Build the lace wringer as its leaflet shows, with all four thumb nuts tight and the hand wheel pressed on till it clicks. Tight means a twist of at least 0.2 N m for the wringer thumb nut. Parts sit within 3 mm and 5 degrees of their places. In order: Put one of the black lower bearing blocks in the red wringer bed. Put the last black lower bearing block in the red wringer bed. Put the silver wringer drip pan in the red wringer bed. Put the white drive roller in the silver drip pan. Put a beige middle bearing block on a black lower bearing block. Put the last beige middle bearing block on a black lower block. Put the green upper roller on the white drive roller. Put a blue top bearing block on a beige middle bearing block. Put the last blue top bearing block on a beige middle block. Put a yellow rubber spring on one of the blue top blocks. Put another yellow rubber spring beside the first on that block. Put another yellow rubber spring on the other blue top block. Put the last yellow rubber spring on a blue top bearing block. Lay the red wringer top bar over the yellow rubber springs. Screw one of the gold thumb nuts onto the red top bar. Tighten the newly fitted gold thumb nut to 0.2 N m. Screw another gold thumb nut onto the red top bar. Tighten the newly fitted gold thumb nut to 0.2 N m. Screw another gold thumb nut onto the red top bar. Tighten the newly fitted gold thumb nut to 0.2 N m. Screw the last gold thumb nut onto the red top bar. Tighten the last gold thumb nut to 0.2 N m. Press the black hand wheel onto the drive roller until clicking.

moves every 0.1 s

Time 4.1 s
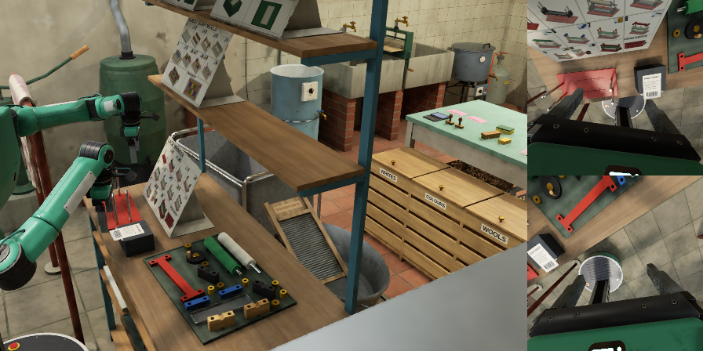C526 R382696574500600500515500401110e345679497 L375696697501600500515500401110e319670765

R499499500 L499499500
B501498500
B504493499
B508487498
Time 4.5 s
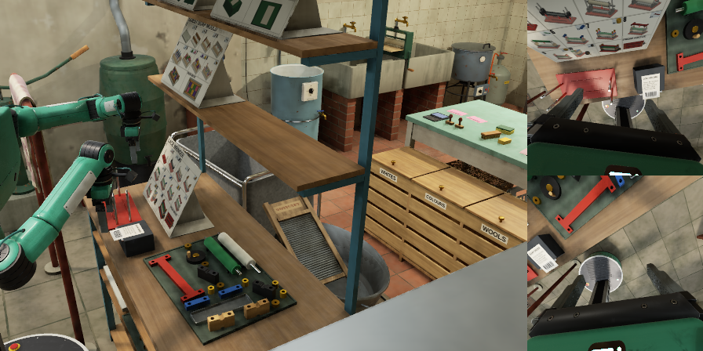C526 R383695572500600500515500401110e346679495 L376696695501600500514500401110e320670763

B513480498
B517474497
B520467496
R499500498 B523462496
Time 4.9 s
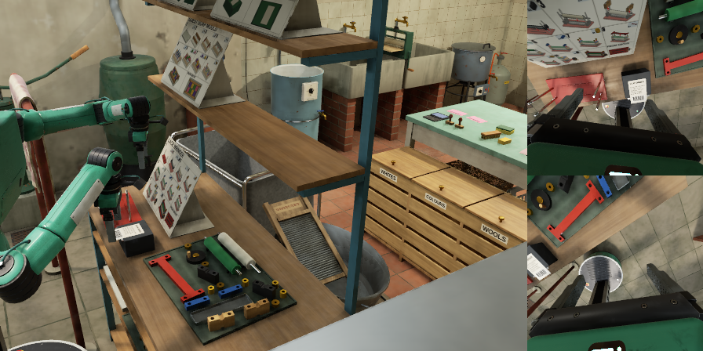C526 R393696559500600500514500401110e353679484 L388696682500600500513500401110e330670752

B526457496
B529453495
B531449494
B533446493
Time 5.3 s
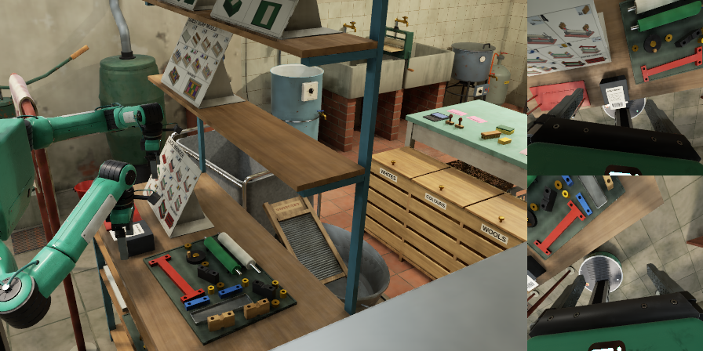C526 R407695537500600500512500401110e367679464 L404696661500600500512500401110e347670732

B535443493
B536442493
B537441493
B536441493
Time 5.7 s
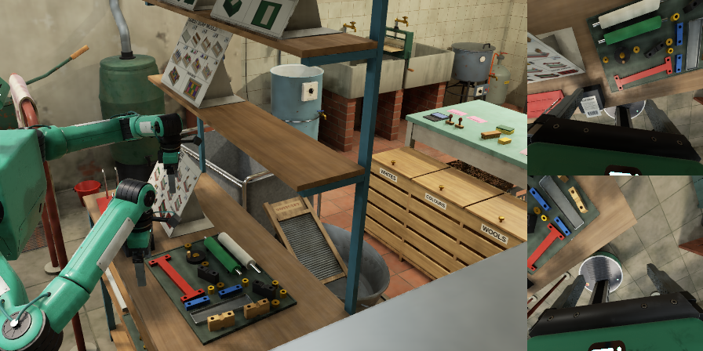C526 R425696510500600500510500401110e383679438 L425696633500600500510500400110e369670707

B536441494
B535442494
B534445493
B532448494
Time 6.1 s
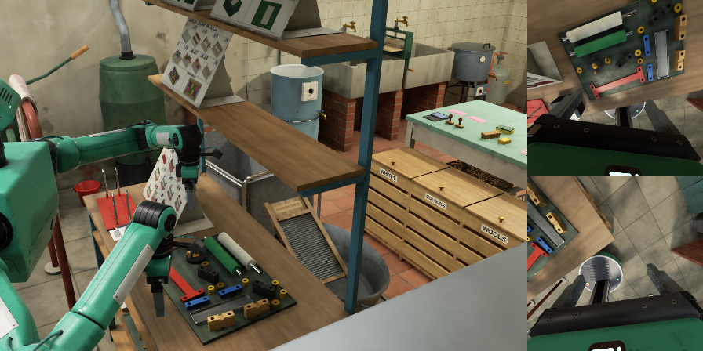C526 R442696483500600500508500400110e398679412 L444696607500600500508500400110e390670681

B530452495
B527456495
B524461495
B521466496
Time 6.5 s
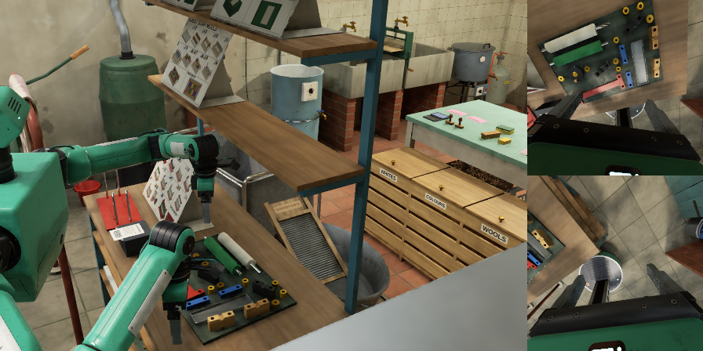C526 R453696465500600500507500400110e409679392 L456696589500600500506500400110e406670661

B517472497
B513478497
B509485498
B506491499
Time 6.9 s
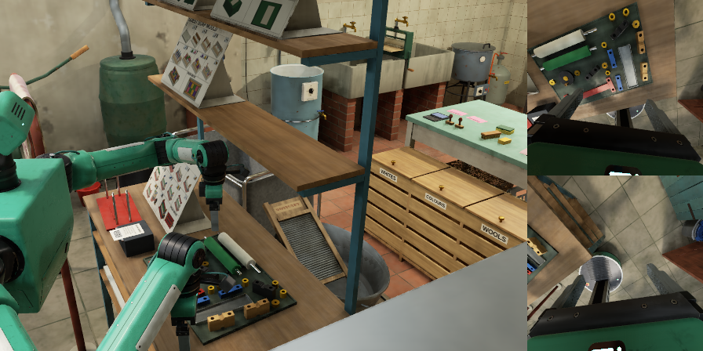C526 R459696454500600500506500400110e415679382 L464696577500600500505500400110e413670651

hold
hold
hold
hold
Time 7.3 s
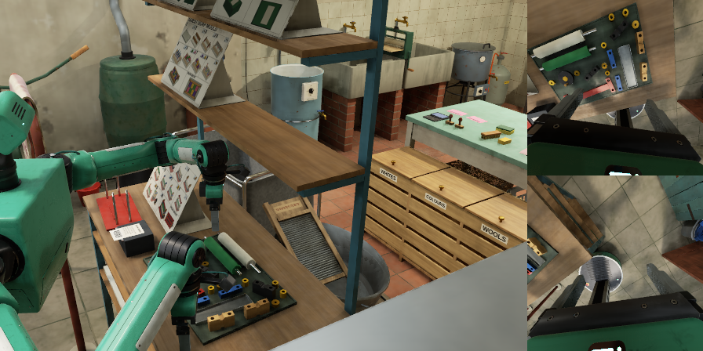C526 R459695454500600500506500400110e416679381 L464696578500600500505500400110e414670650

hold
hold
hold
L497500497498499500500
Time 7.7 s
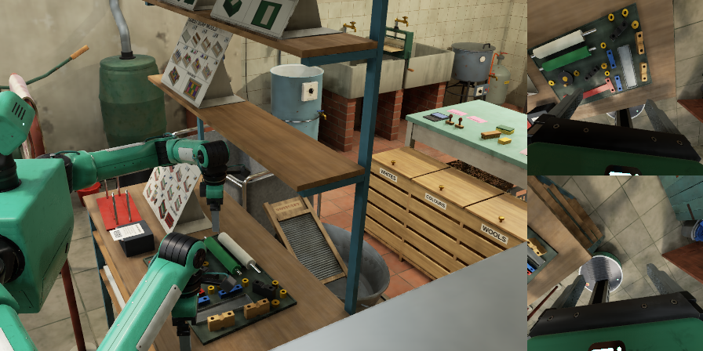C526 R460696454500600500506500400110e416679381 L464696577500600500505500400110e414670650

L496501493496499501500
L495502489494499502500e500500500
L495502484491497502500e499499501
L493501480489496503500e499500501
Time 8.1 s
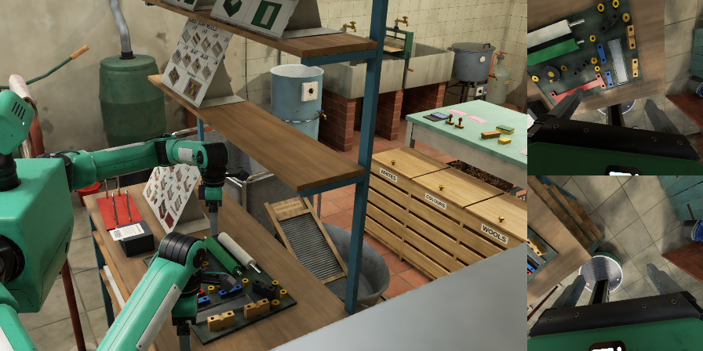C526 R460696454500600500506500400110e416679381 L463697572498600491508491401110e414671650

L491501476487495504500e499501501
L490500472484494505500e497502503
L488498468482493506500e497501503
L487495466481491508500e497501503
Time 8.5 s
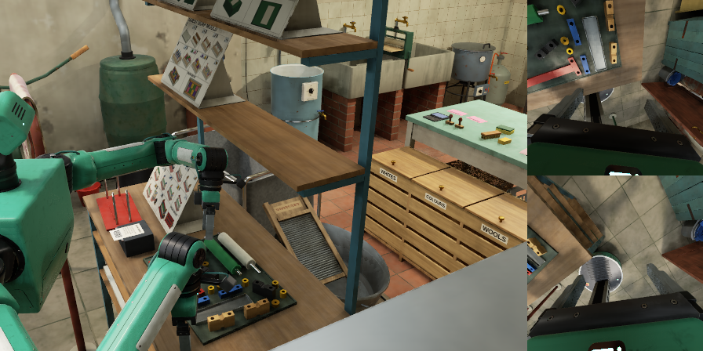C526 R460696454500600500506500400110e416679381 L458697558492593464521466408110e413671651

L486490464479489511500e498504501
L486486462477487513500e496505503
L488482462476485516500e495502505
L490476464475483518500e495503504
